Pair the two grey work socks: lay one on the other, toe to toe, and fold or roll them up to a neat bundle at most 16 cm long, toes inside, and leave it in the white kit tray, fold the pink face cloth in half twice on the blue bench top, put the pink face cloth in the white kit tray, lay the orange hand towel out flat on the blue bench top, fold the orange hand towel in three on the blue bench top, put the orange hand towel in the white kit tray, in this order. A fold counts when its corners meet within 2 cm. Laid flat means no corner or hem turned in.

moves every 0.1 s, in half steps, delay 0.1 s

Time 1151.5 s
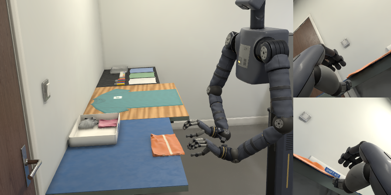C515 R547681721405531498469405499034t515523625i521571626m504571626r487572622l473574609e598640784 L545684663405531498531595501033t515477625i521429625m504429625r487429621l472427609e646641627

L469504501t500497500i500501500m500501500
L469506501t500496499i500502500m500501500
L468504500t500495499i500502500m500502500
L473504498t500503500i500501500m500501500
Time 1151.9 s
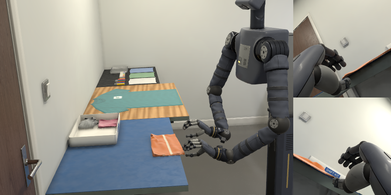C515 R547681721405531498469405499034t515523625i521571626m504571626r487572622l473574609e598640784 L538685663405531498531595501025t515471623i521431625m504431625r487430621l472428609e640642629

L484502500
Lm500499500
hold
Li500499500
hold
